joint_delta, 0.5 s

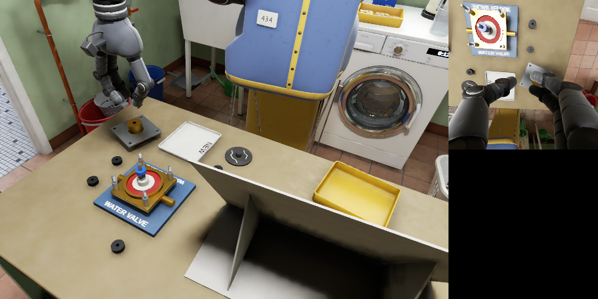R joints 137 45 -123 126 -74 27 -97, 603 -254 177, -1 -1 -100, -13 -99 1, 25, tips 0 -24 177, 15 23 178, -15 23 178. Torso joints 581. Camera 1090 160 552, -71 -25 -66, -36 93 3

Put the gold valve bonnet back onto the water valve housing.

R498565481572498456640530t500486500i500514500m500514500
